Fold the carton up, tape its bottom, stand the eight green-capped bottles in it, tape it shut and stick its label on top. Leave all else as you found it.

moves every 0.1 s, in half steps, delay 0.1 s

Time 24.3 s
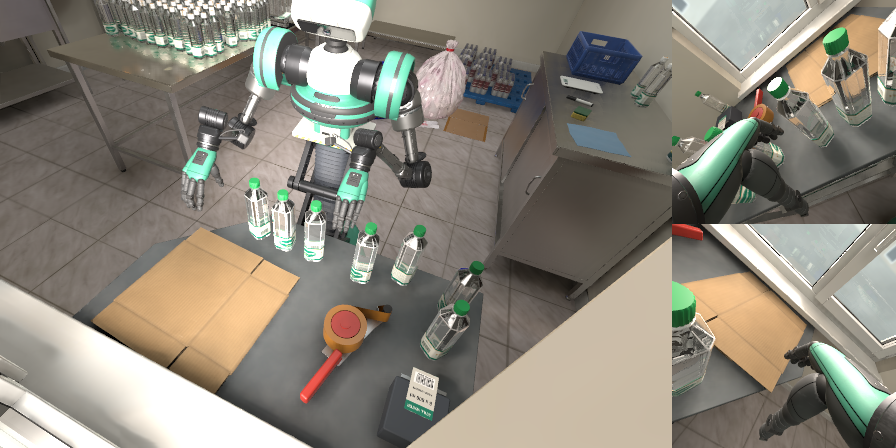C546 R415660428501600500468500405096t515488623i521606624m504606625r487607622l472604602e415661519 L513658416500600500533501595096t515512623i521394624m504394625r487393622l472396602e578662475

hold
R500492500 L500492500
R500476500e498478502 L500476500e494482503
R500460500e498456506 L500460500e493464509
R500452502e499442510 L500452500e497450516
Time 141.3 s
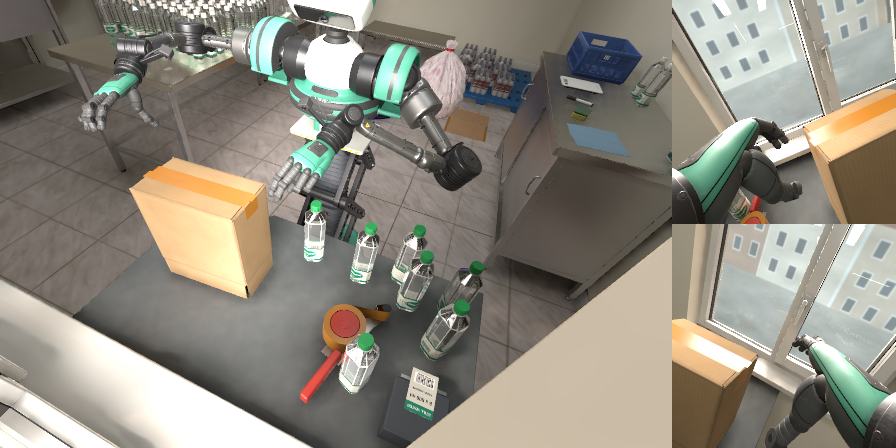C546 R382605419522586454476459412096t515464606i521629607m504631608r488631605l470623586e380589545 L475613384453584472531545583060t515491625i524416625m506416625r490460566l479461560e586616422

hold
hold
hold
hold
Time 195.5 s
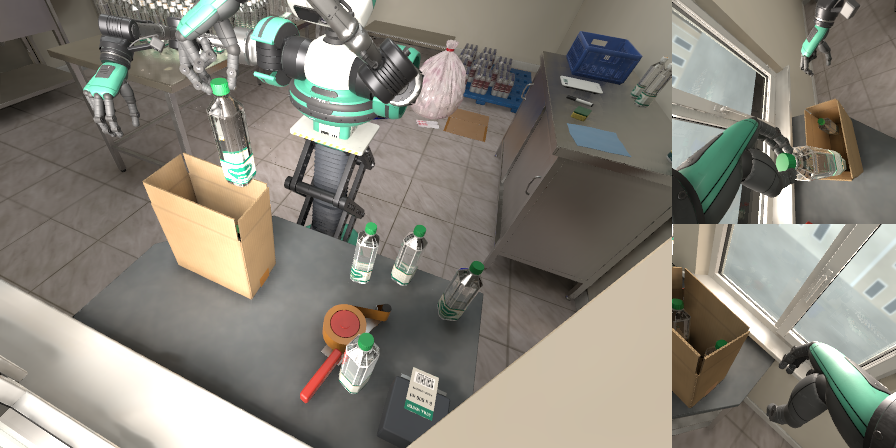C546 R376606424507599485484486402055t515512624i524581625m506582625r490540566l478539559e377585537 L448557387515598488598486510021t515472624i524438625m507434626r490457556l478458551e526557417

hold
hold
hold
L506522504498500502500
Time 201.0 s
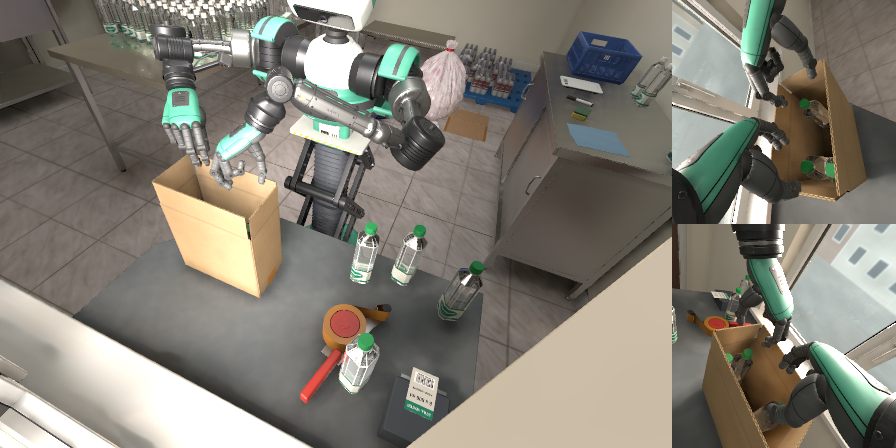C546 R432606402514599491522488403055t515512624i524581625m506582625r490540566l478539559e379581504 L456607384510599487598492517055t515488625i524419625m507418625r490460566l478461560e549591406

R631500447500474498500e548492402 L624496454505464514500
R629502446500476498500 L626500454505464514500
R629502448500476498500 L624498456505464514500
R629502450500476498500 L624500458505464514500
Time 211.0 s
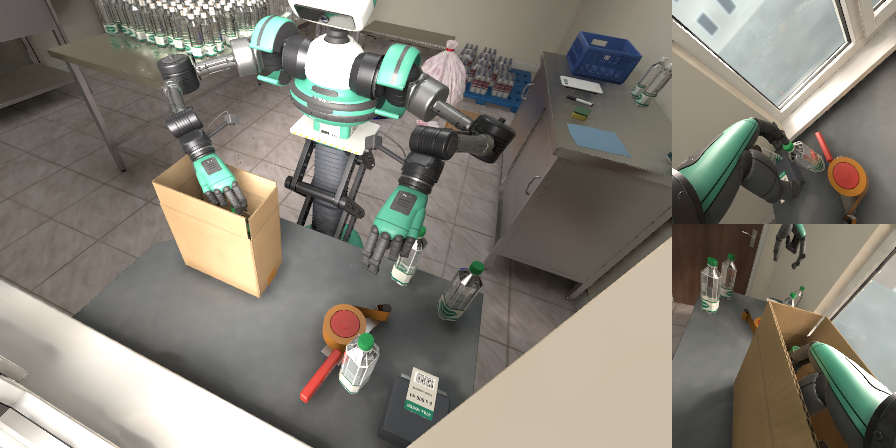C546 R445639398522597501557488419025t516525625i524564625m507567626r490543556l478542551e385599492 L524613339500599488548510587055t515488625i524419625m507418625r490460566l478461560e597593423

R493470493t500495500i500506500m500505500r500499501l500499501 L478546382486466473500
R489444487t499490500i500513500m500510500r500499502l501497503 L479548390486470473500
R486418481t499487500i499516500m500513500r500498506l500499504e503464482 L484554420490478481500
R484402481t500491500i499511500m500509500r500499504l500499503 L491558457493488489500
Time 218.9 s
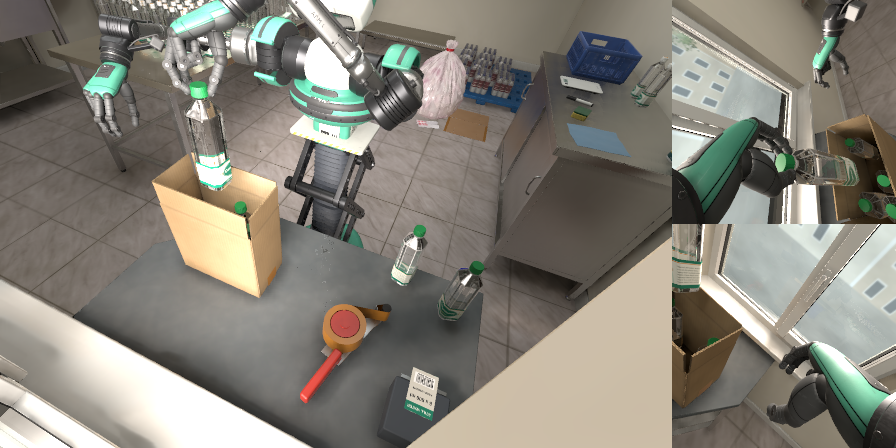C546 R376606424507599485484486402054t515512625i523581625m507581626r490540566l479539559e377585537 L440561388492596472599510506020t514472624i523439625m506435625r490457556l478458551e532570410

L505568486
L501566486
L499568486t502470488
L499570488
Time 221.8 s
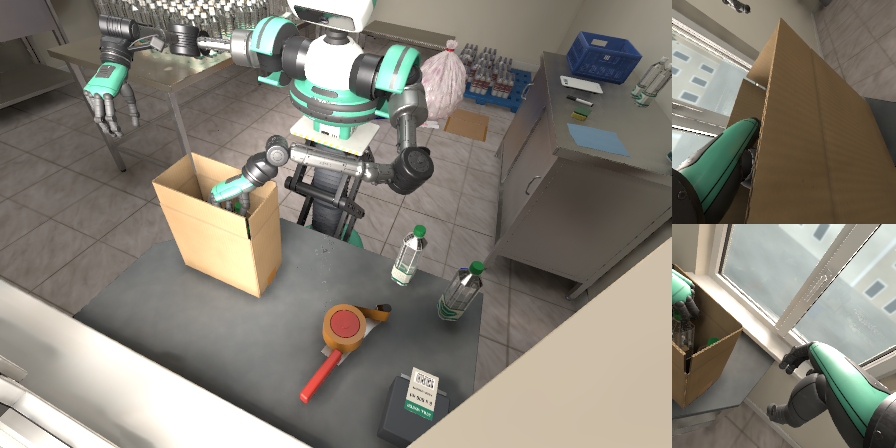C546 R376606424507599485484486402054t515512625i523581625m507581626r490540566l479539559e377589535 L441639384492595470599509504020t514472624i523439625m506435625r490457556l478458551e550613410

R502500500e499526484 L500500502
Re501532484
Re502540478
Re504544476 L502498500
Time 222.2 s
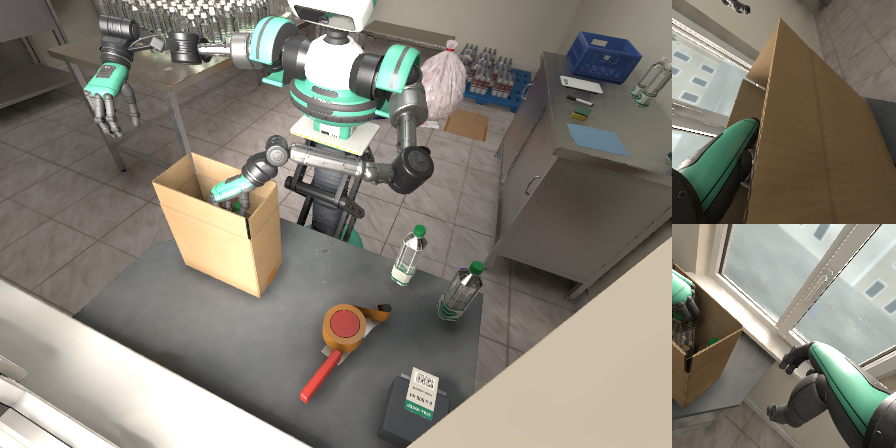C546 R376606424507599485484486402054t515512625i523581625m507581626r490540566l479539559e377594533 L441639384492595470599509504020t514472624i523439625m506435625r490457556l478458551e550612410

R502502500502500500500e506552470
R502500500e509558463
Re514562457
Re518562453
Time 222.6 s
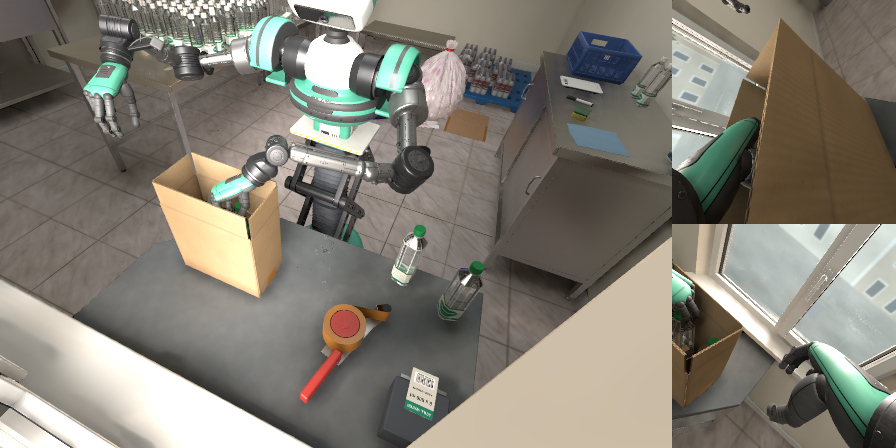C546 R376606424507599485484486402054t515512625i523581625m507581626r490540566l479539559e378604528 L441639384492595470599509504020t514472624i523439625m506435625r490457556l478458551e550612410

Re517546463
R500500502
hold
R502500502 Lt504469488
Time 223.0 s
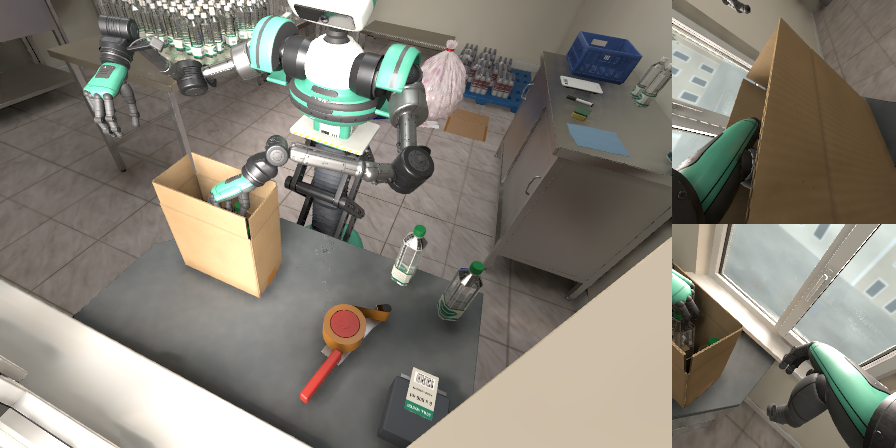C546 R376606424507599485484486402054t515512625i523581625m507581626r490540566l479539559e381613521 L441639384492595470599509504020t514472624i523439625m506435625r490457556l478458551e550612410

hold
hold
L500502500t502484495i499506498m500509496
Lt499500500i500501500m500501500
L502500500t500501500i500499500m500499500
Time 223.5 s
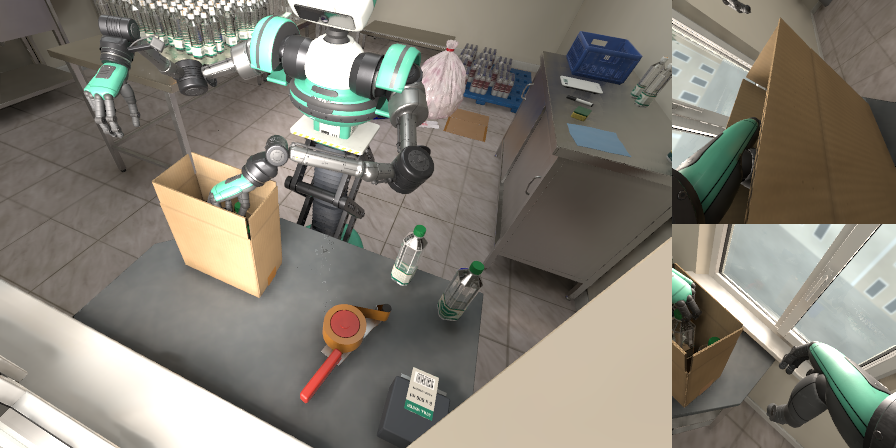C546 R376606424507599485484486402054t515512625i523581625m507581626r490540566l479539559e381613521 L441639384492595470599510504021t514472624i524438625m506434625r490457556l478458551e550612410

Lt500502500i500499500m500499500
Lt500501500i500498500m500498500
Lt500502500i500498500m500498500
Lt501507500i500490500m500492499r500502503l501502502
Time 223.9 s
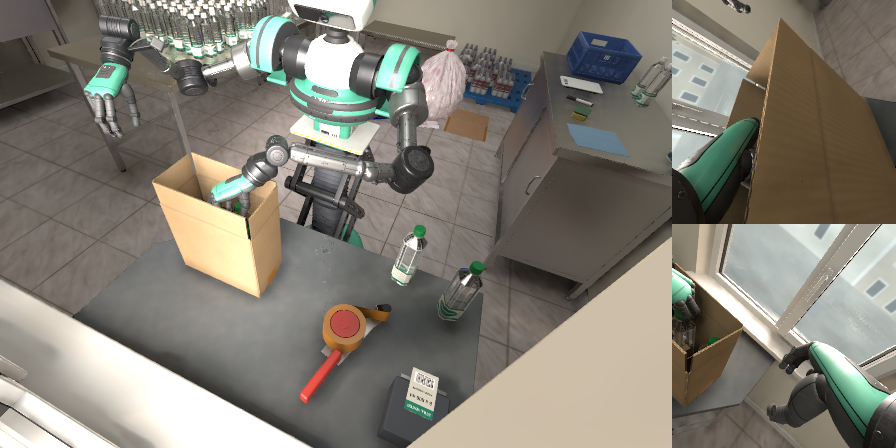C546 R376606424507599485484486402054t515512625i523581625m507581626r490540566l479539559e381613521 L441639384492595470599509504026t514475624i524436625m506431626r490457556l478458551e550612410

Lt501512500i500483500m500486499r500503504l501502503
Lt501512500i499482499m500484498r500502507l501502506
Lt501507500i500491500m500491500
Li500498500m500499500r500500504l500501503
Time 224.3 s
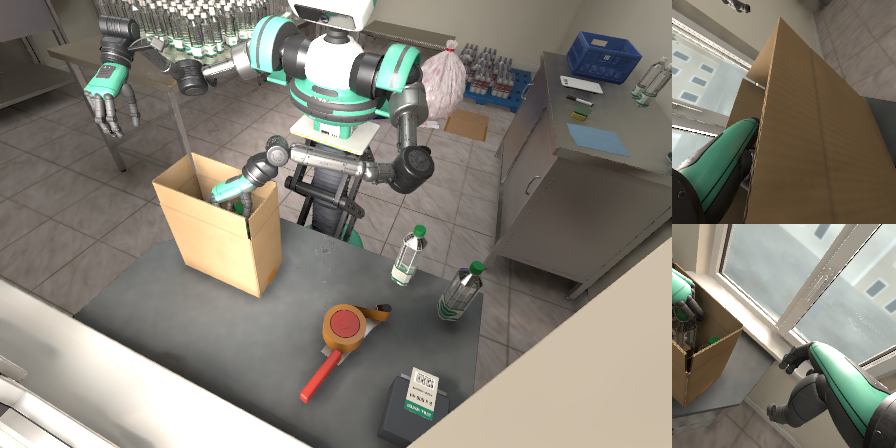C546 R376606424507599485484486402054t515512625i523581625m507581626r490540566l479539559e381613521 L441640384492595470599509504054t515486624i523418625m506416624r490460562l479461556e550612410

Lm500504501r500500502l500500502
R520500498502498500500 Lr500500502l500500502
R555500494506494499500 Lr500500502
R593500492512490497500
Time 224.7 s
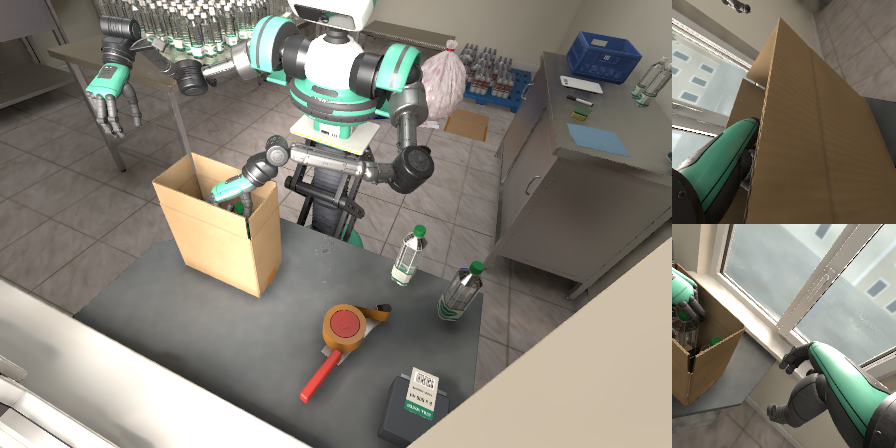C546 R378606424507599486485487402054t515512625i523581625m507581626r490540566l479539559e381613521 L441640384492595470599509504054t515488624i524418625m506418625r490460565l478461559e550612410

R619502490514486497500 L500498502
R633502489516484497500 L501480506
R637504489518484496500 L501454512
R639502489518484496500 L501422518
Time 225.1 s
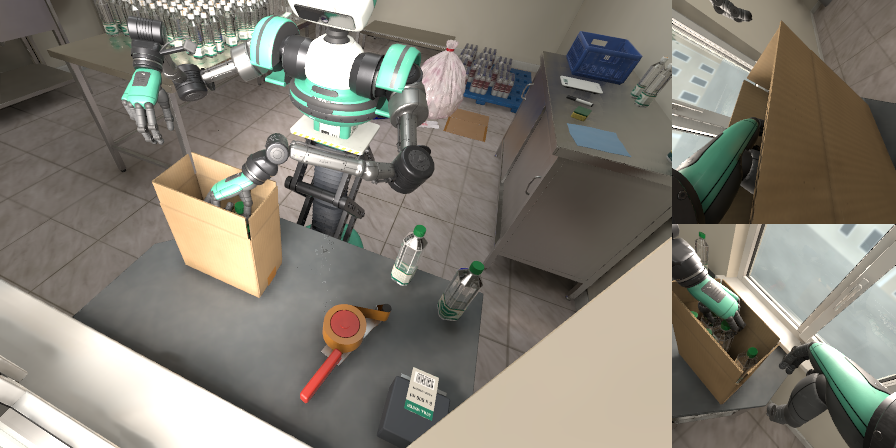C546 R402606423509600497494498400054t515512625i523581625m507581626r490540566l479539559e382614512 L441637384492595470599509504054t515488624i524418625m506419625r490460566l478461559e550612410

R639504489516484495500e518488423 L500402520
R640508487514484497500e518478429 L505386516500498500500
R638514487514484499500e520472433 L507382507502498500500
R636524485510482503500e530482430 L533400491504490502500
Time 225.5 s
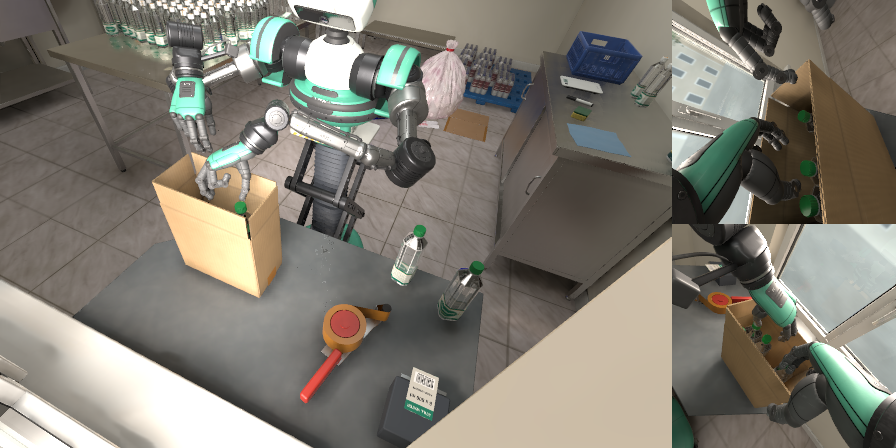C546 R430608421510599510505509401054t515512625i523581625m507581626r490540566l479539559e386611497 L441618388492595470599510505054t515488624i524418625m506419625r490460566l478461559e548605408

R634536483506482504500 L577438472510480505500
R632546481501482508500 L614478459513470507500
R632550479499484510500 L630496453515466509500e613510515
R630556479497484512500 L634506455515464509500e618508524
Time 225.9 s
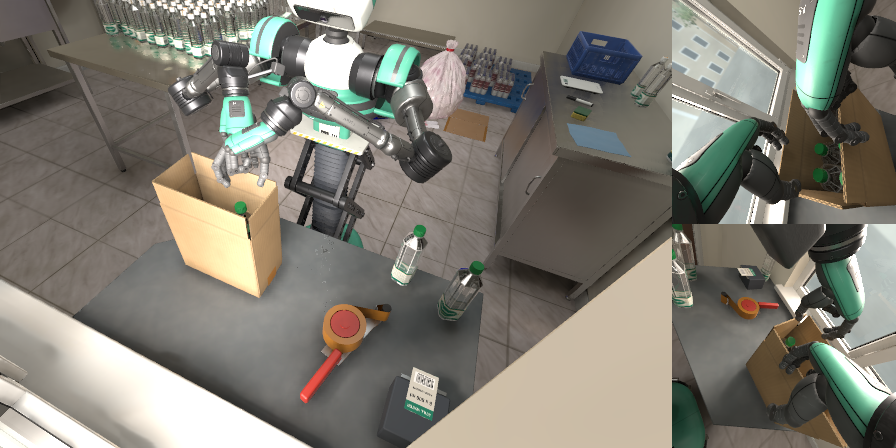C546 R456615418504599514517514402054t515512625i523581625m507581626r490540566l479539559e394610483 L457607382493596475597513520054t515488624i524418625m506419625r490460566l478461559e557600407

R626558478495484512500 L632506455513464509500e616504534
R624558480495482514500 L630508455515464509500e609502541
R626556480495482512500e575492442 L630506453515464509500e604494549
R628558480497484512500e575480442 L632508455515466509500e600488552
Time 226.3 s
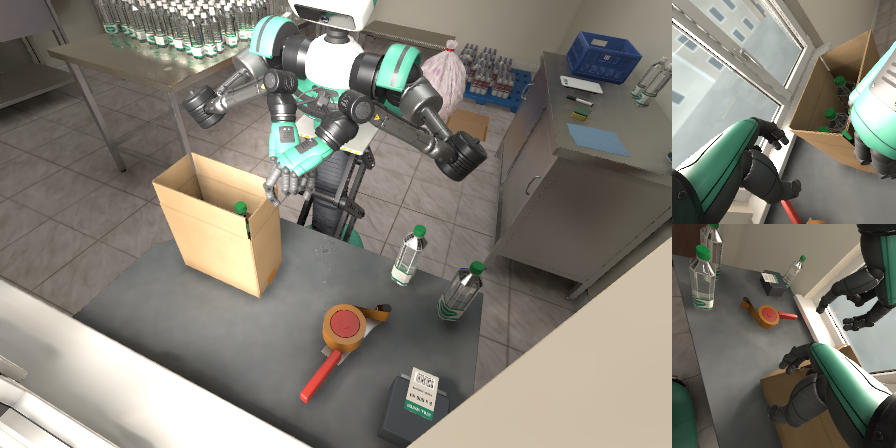C546 R481627414493599512527513405054t515512625i523581625m507581626r490540566l479539559e407612470 L483608373491598482588516545054t515488624i524418625m506419625r490460566l478461559e580601414

R626558478497484512500e583482447 L632508455513466509500e592480558
R614552481495486512500 L632508455515466509500e583474561
R593544486495488510500 L630506455515464509500e571468560
R563528491496492506500e548488480 L618504460513468507500e560466557
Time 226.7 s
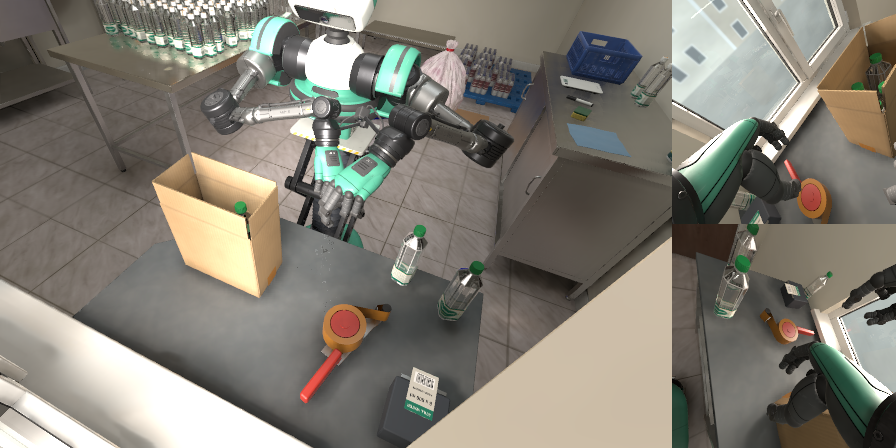C546 R507639410483598509536514408054t515512625i523581625m507581626r490540566l479539559e428609458 L513610363487599491571516568054t515488624i524418625m506419625r490460566l478461559e602596428

R529514494498496502500 L597504466510474505500
L566504477508482505500
L531502489
hold
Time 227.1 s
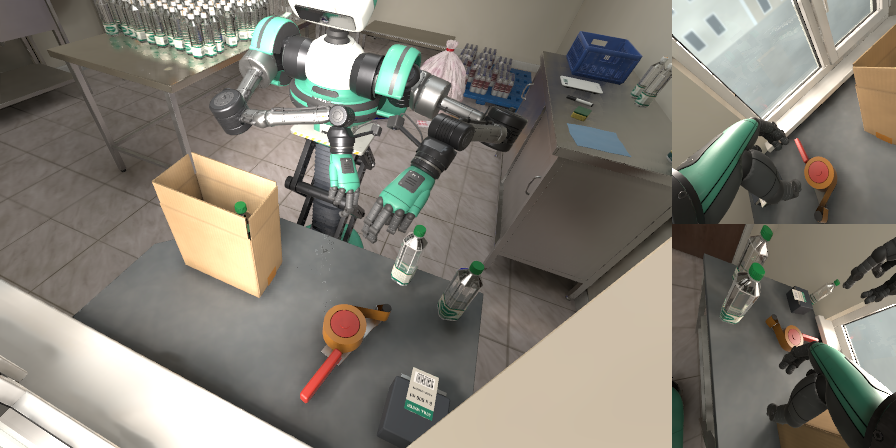C546 R510641409481598507538514408054t515512625i523581625m507581626r490540566l479539559e431607456 L527611358484599495561514578054t515488624i524418625m506419625r490460566l478461559e609592435

L498500500500500498500
hold
hold
R500498500 L500498502
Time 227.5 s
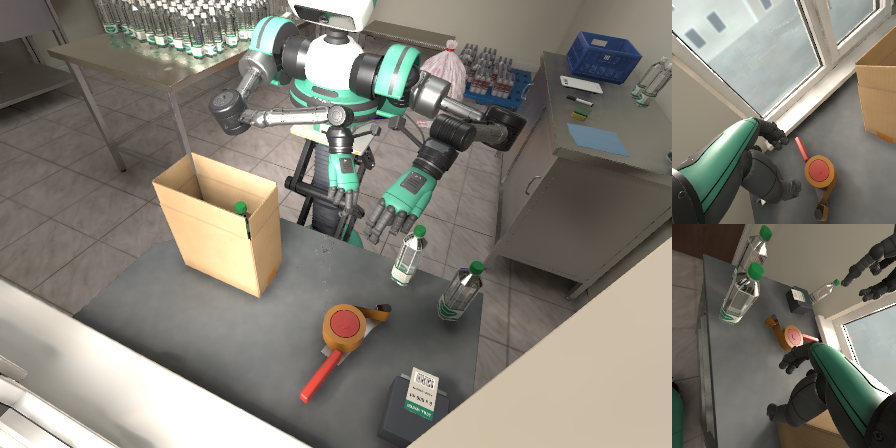C546 R510641409482598507538514408054t515512625i523581625m507581626r490540566l479539559e431607456 L527611358485599495561514578054t515488624i524418625m506419625r490460566l478461559e609592435

R500488500e505504506 L500486502e500496500
R500472502e513502513 L500468502498500500500e496486500
R500454502e519492518 L500452502e494478500
R500444502e521484518 L500444504e490474497
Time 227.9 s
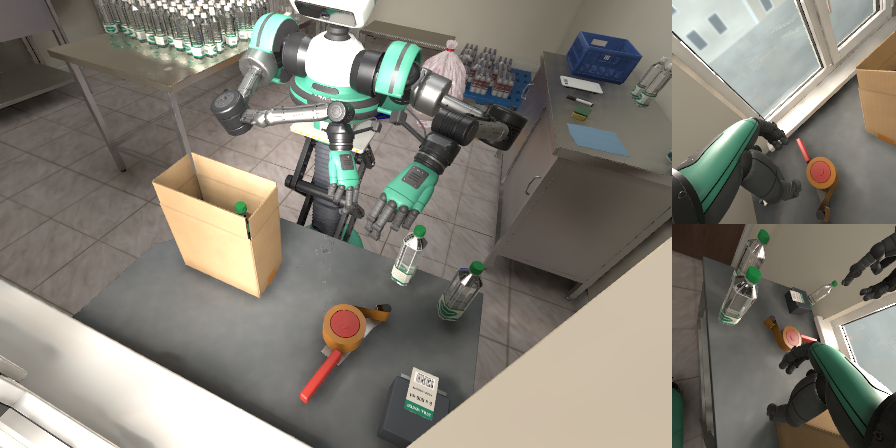C546 R510637409482598507538514408054t515512625i523581625m507581626r490540566l479539559e432608457 L527607358485599494561514578054t515488624i524418625m506419625r490460566l478461559e608591435

R500444502e521480516 L500444502e488476495
R500452500e517478515 L498452500e490474495
R498460500e517480515 L498462498e490476497
R498468498e517484517 L498468498e492478499
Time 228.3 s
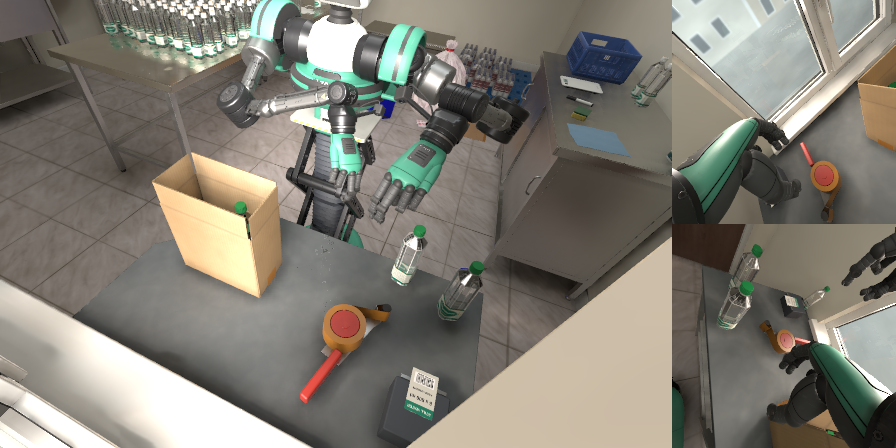C546 R510626409482598507538514408054t515512625i523581625m507581626r490540566l479539559e436604461 L527596359484599494561514578054t515488624i524418625m506419625r490460566l478461559e606586434

R500482500e516496519 Le492486501
Re511504513 L500496500
hold
R498502500
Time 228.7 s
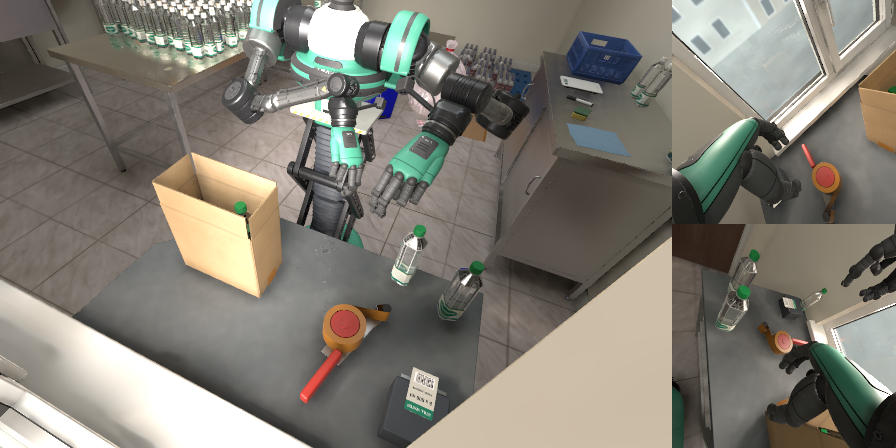C546 R510623409482598507538514408054t515512625i523581625m507581626r490540566l479539559e439602464 L527593358485599494561514578054t515488624i524418625m506419625r490460566l478461559e605583434

hold
hold
B500501500
B500506500
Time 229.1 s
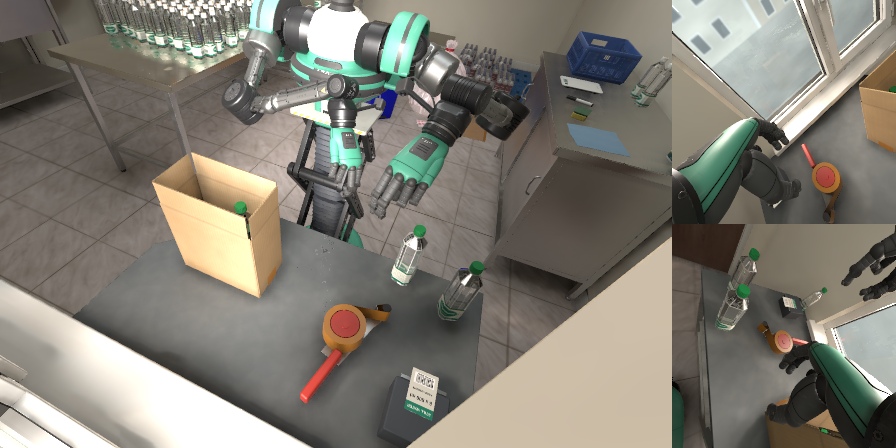C546 R510623409482598507538514408054t515512625i523581625m507581626r490540566l479539559e438603464 L527593358485599494561514578054t515488624i524418625m506419625r490460566l478461559e605583434

B500514500
B500524501
B500533501
B500541502
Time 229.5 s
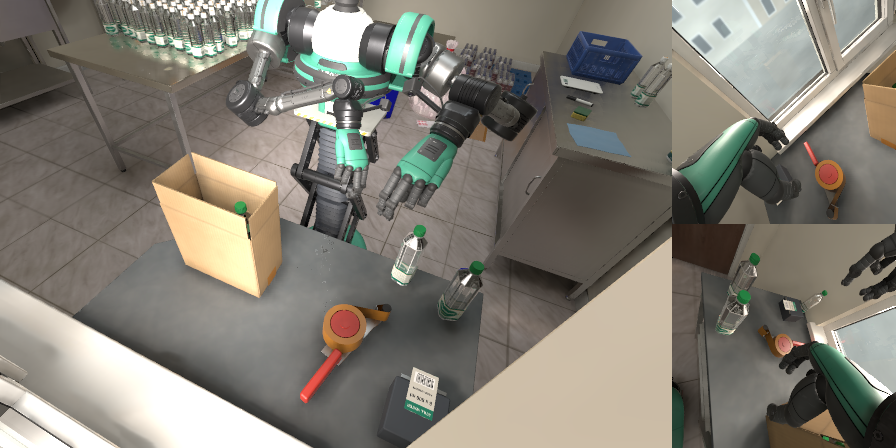C546 R515623407482598507538513408054t515512625i523581625m507581626r490540566l479539559e443603462 L532593356485599494561514578054t515488624i524418625m506419625r490460566l478461559e609583432

B500546502
B500550502
B500552501
B500552501
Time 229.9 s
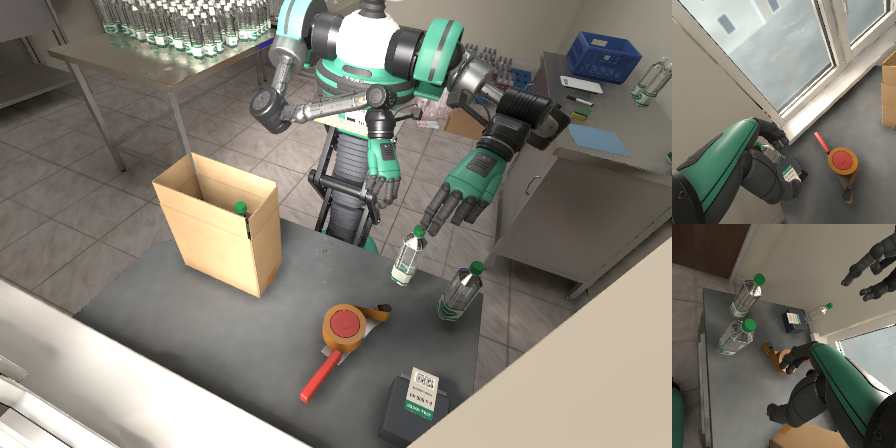C546 R534623399482598507538514409054t515512625i523581625m507581626r490540566l479539559e459603454 L551593348485599494560514578054t515488624i524418625m506419625r490460566l478461559e626583426

B500551502
B500548502
B500543502
B500536501
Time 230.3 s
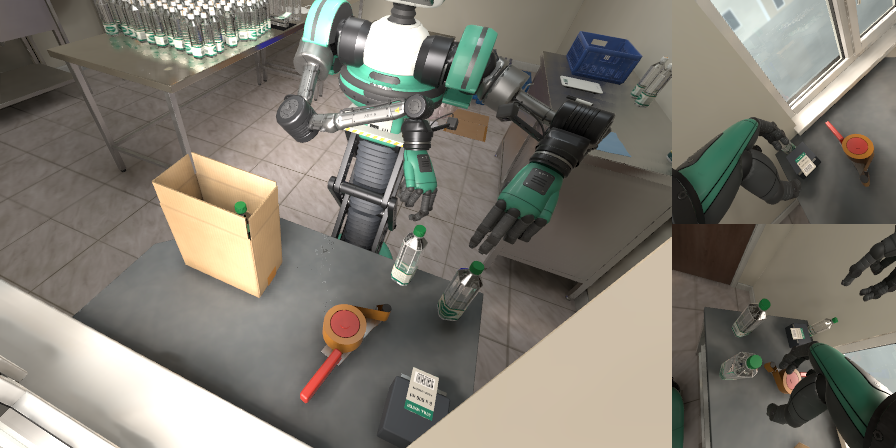C546 R553623391482598507539514409054t515512625i523581625m507581626r490540566l479539559e478603446 L571593340484599494560514579054t515488624i524418625m506419625r490460566l478461559e645583418

B500529501
B500520501
B500510501
hold
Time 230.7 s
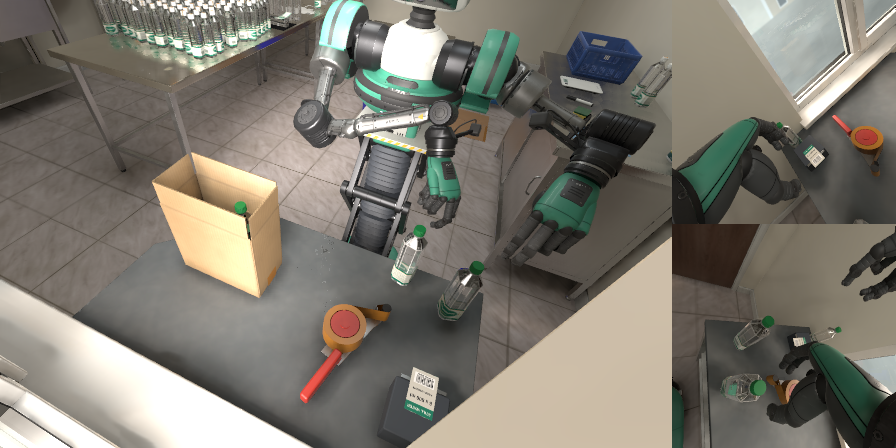C546 R563623386481598507539514409054t515512625i523581625m507581626r490540566l479539559e490603440 L581594336484599494560514579054t515488624i524418625m506419625r490460566l478461559e657583413

hold
hold
hold
hold
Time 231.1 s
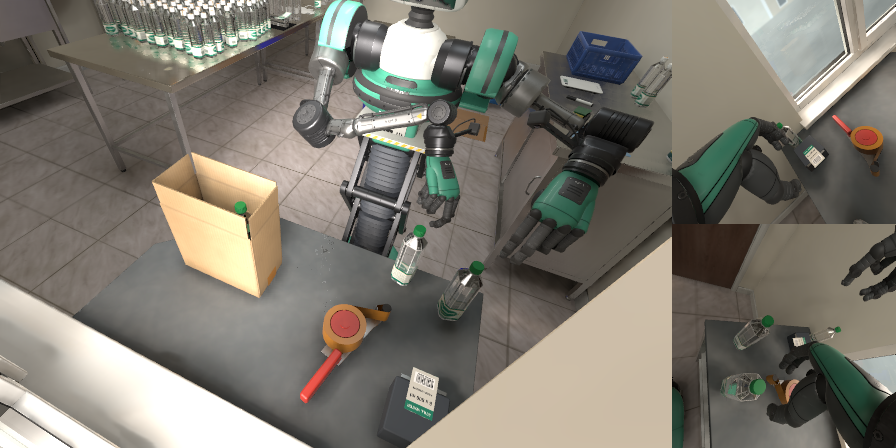C546 R562623387482598507539513409054t515512625i523581625m507581626r490540566l479539559e490603441 L580593336485599494560514579054t515488624i524418625m506419625r490460566l478461559e657583413

hold
hold
hold
R492512503e486496501
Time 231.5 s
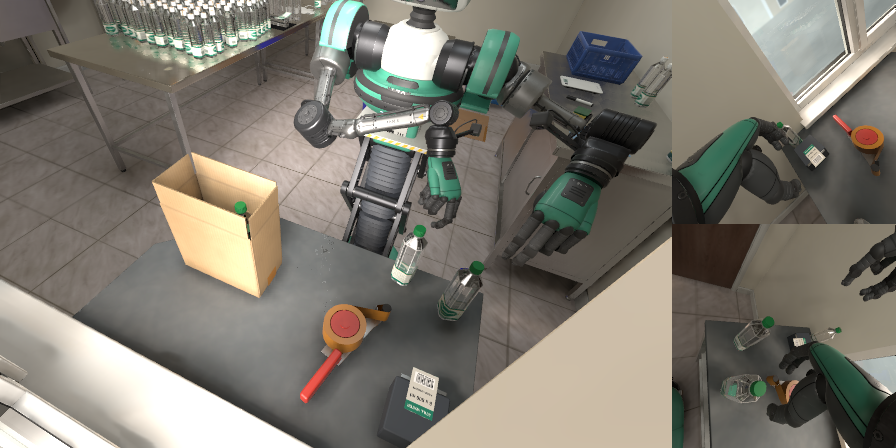C546 R563623386482598507539514409054t515512625i523581625m507581626r490540566l479539559e490603440 L581593336485599494560514579054t515488624i524418625m506419625r490460566l478461559e657583413

R486524503e472490502
R484532503500502500500e464486501
R486526501e468484499
R490516501e480488498
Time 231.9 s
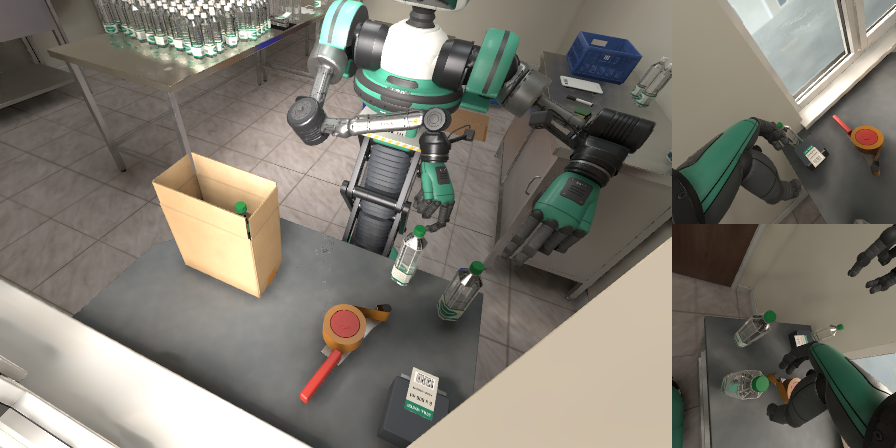C546 R560628387482598507538514409054t515512625i523581625m507581626r490540566l479539559e486601441 L580593336485599494560514579054t515488624i524418625m506419625r490460566l478461559e657583413

hold
hold
hold
R508524503t500503500i500497500m499497500
R516548505t500508500i500492500m499491500
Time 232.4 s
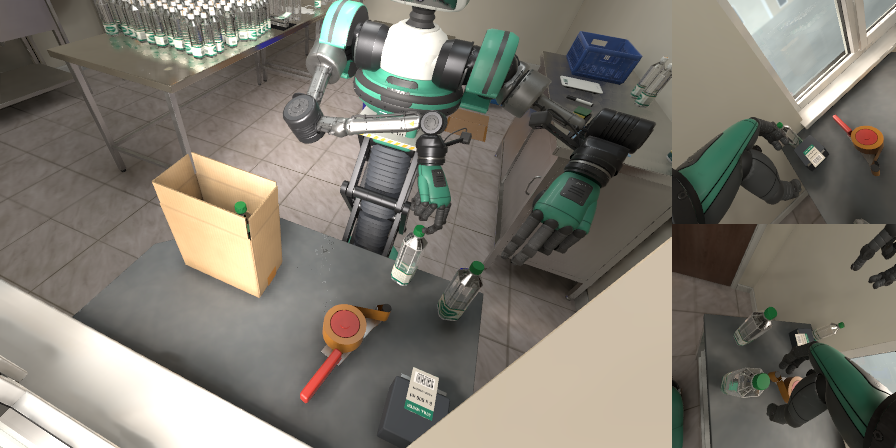C546 R559629387482598507538514409054t515512625i523581625m507581626r490540566l479539559e483600441 L581593336485599494560514579054t515488624i524418625m506419625r490460566l478461559e657583413

R519562508t500512500i500488500m500487500
R518554505t500511500i500488500m500487500
R512534503t500511500i500488500m500487500
Rt500510500i500495500m500494500
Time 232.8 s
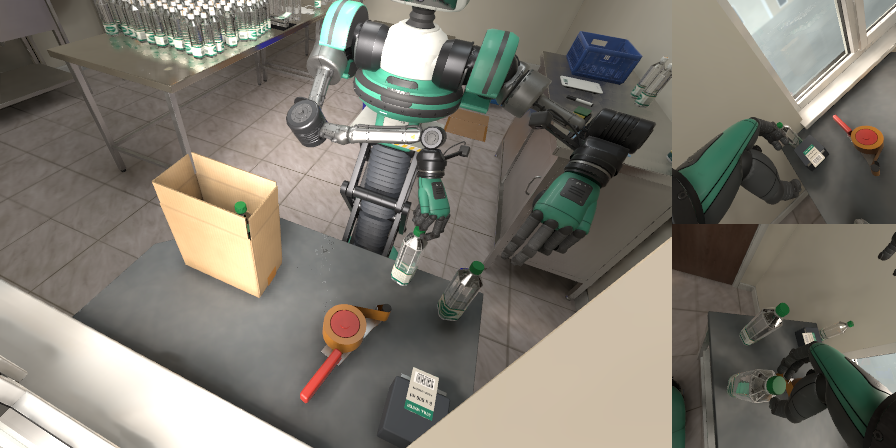C546 R563639388482598507538514409032t515523625i523570625m506569626r490540566l479539559e485604442 L580593336485599494560514579054t515488624i524418625m506419625r490460566l478461559e657583413

Rt500499500i500495500m500500499
Rt501508498i500497499m500495498
Rt502522493i499490497m499487495r500501498l500500498
R502500502t504534486i498486494m499482492r500500497
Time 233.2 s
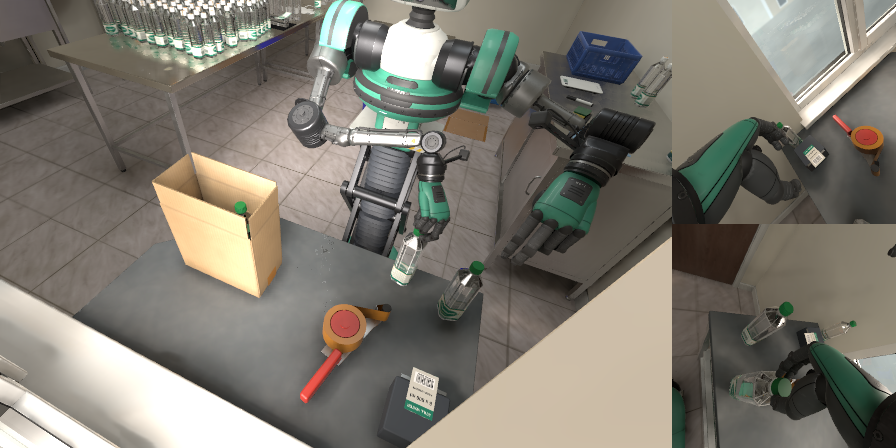C546 R563641388482598507538514409025t515525625i524564626m506566626r490540566l479539559e486604442 L580593336485599494560514579054t515488624i524418625m506419625r490460566l478461559e657583413

Rt503528490i498489496m500485494l501500497
Ri498489496m500484494r500500497
Rr500500497l501501498
R498496500l500500498
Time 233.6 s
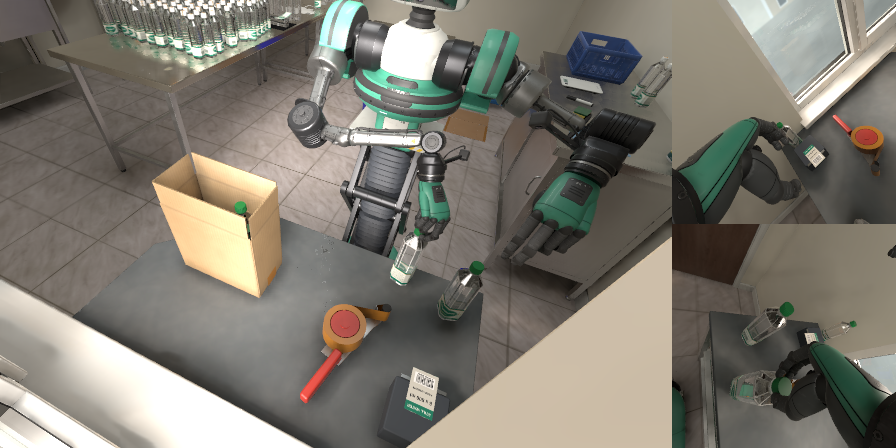C546 R563641388482598507538514409021t516527624i524563625m506565626r490540563l479539557e486604442 L580593336485599494560514579054t515488624i524418625m506419625r490460566l478461559e657583413

R496470502r500500497l500500498
R486440505
R453418512500498500500t501529490i498487496m500483493r500501497l500501498
R418414523500496500500t502531488i498486495m499482491l500501498
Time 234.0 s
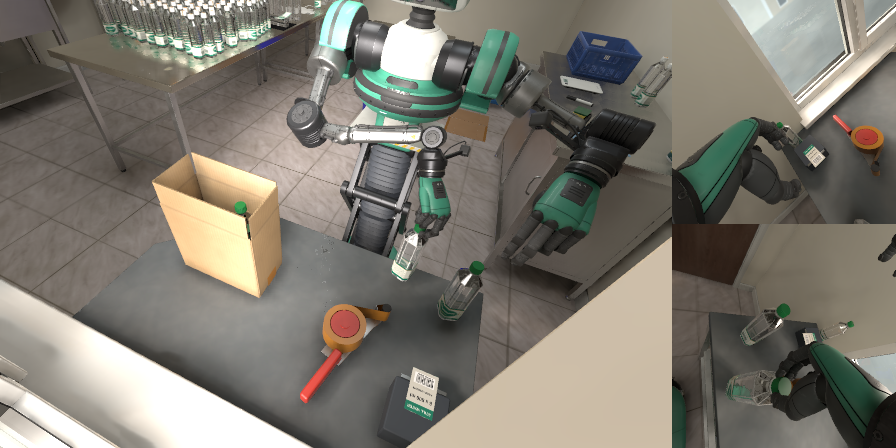C546 R562636389482598507538514409021t516528624i524563625m506565626r490540560l479540554e485603442 L581593336485599494560514579054t515488624i524418625m506419625r490460566l478461559e657583413

R393416529500494500500t502533486i497484494m499480490r500501498l500501498e408474524
R387416533500494500500t501532487i497485495m499481491r500501498l500501498
R385418533500494500500t501531488
R389420533t501530488r499501499
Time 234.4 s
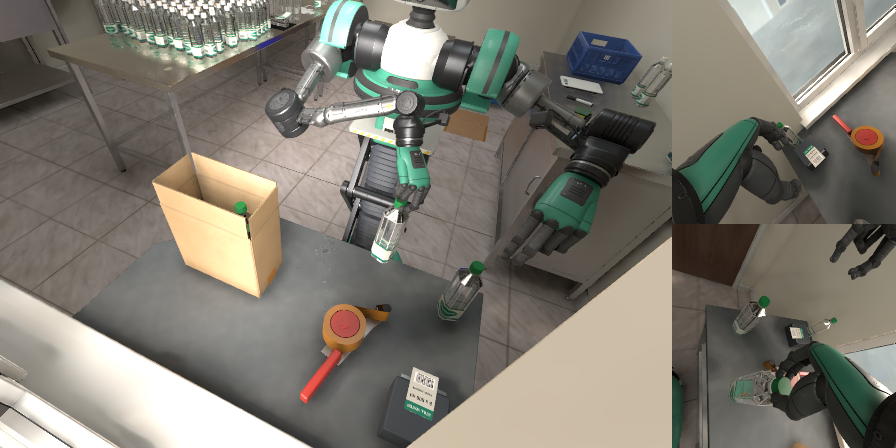C546 R544620394482598506542513410021t516528624i523563625m505565626r490541557l478541552e469598446 L580593336485599494560514579054t515488624i524418625m506419625r490460566l478461559e657583413

R389420533502496502500
R389420531502494502500t501529489i498487495m500482492r500502499
R387420533502494502500t500528490m500483492
R387420533502494500500t500527490i498487496e433462557
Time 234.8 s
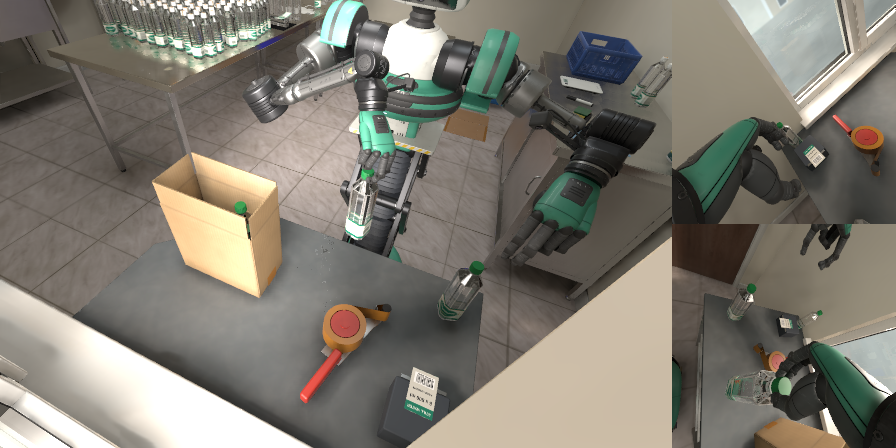C546 R522605400482598505545513412021t516528624i524563625m506565626r490542556l478542551e454594455 L581593336485599494560514579054t515488624i524418625m506419625r490460566l478461559e657583413

R387420533502494500500i498488496e428446566
R389420533500494500500t500526490e436446569
R389420533500496500500t500526491i498489496m499483492e448456566
R389420533502496500500e454454568
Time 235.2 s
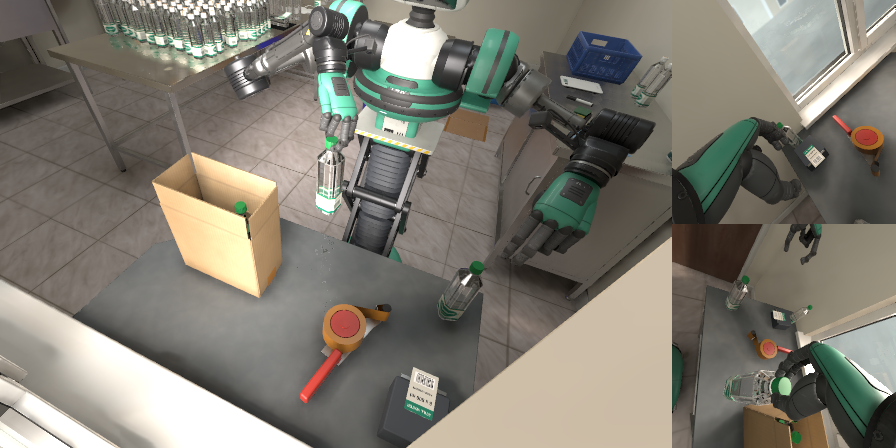C546 R500590406482598505548513414021t515528624i524562625m507565626r490543555l478542551e440585468 L580593336485599494560514579054t515488624i524418625m506419625r490460566l478461559e657583413

R387420531502496500500e460448567
R389418531500494502500e469452562
R389422533500494502500e477460554
R389422533500494500500e481456555
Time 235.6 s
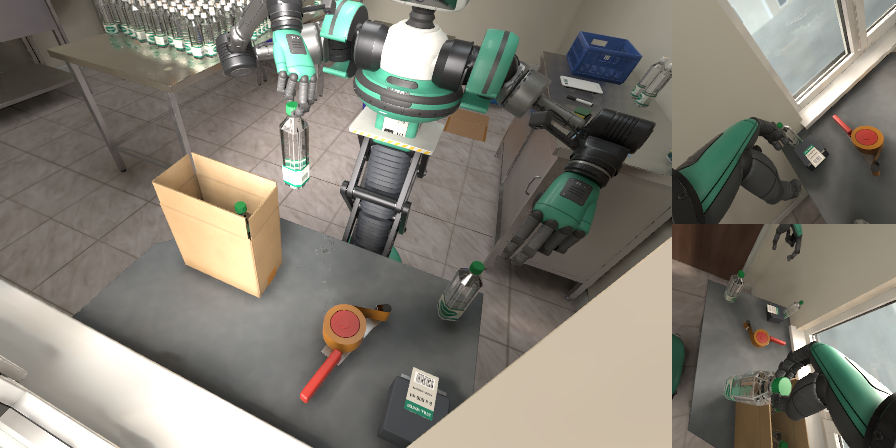C546 R477576412481598504551513415021t515527624i524562625m506565626r490543555l478542551e433576481 L580593336485599494560514579054t515488624i524418625m506419625r490460566l478461559e657583413

R386428525502496500500e489456539
R383434512500494500500e494458526
R378448492500494502500e500466504
R376464474500494502500e503470484
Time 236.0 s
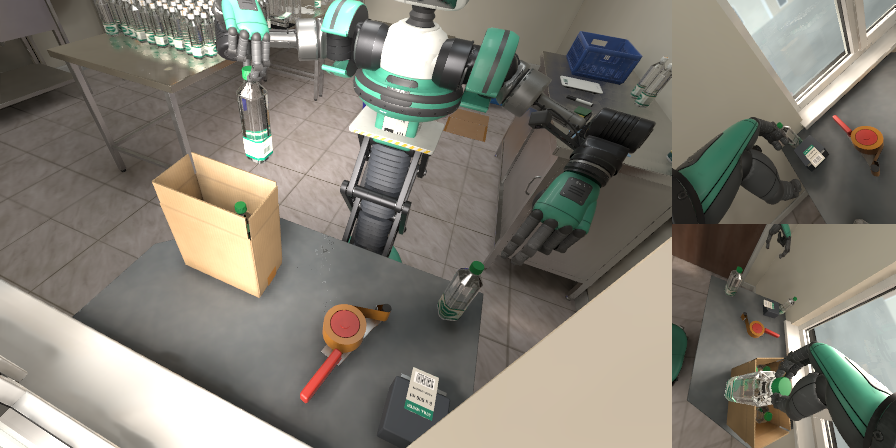C546 R454561417482598503555513417021t515527624i524562625m506565626r490543555l478542551e430568490 L580593336485599494560514579054t515488624i524418625m506419625r490460566l478461559e657582413

R378478452502494502500
R384490442t502527490
R404494444500496502500
R427496456500496502500
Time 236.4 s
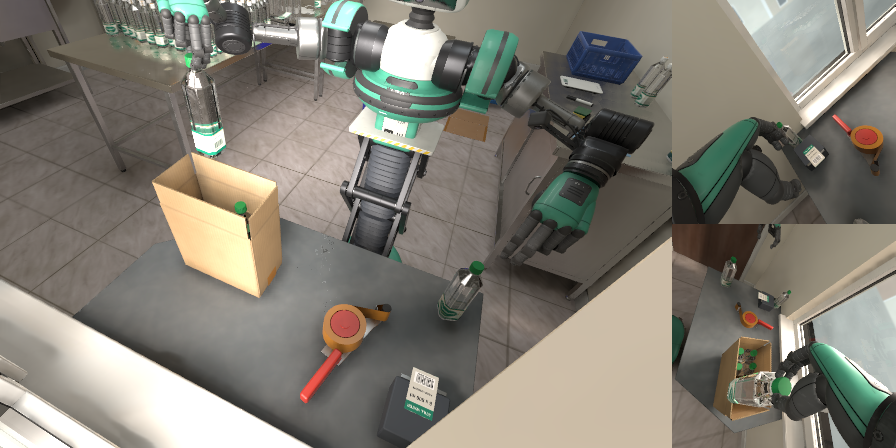C546 R429557409482598503558513420021t515527624i524562625m506565626r490543555l478542551e432563484 L580593336485599494560514579054t515488624i524418625m506419625r490460566l478461559e657583413

R460498477
hold
hold
hold
